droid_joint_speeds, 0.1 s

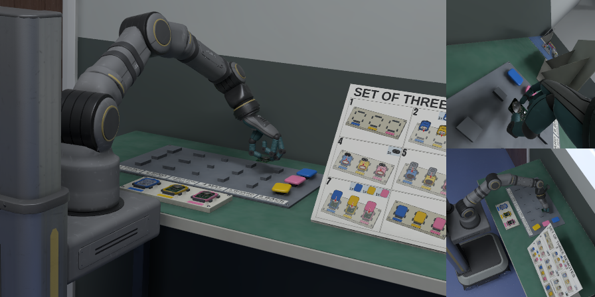R joints -9 52 -20 68 -24 61 99, 585 -132 34, 1 1 -100, 0 -100 -1, 13, tips 14 21 91, 14 56 92, 5 37 55. Torso joints 485. Base. Camera -993 -824 503, 86 44 -25, 47 -88 6

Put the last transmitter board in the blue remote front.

[-0.41, -0.62, 0.00, 1.07, -0.33, -0.21, 0.56, 1.00, 0.000, 0.000, 0.000, 0.000, 0.000, 0.000, 0.000, 0.000, 0.000, 0.001, 0.000, 0.000, 0.00]
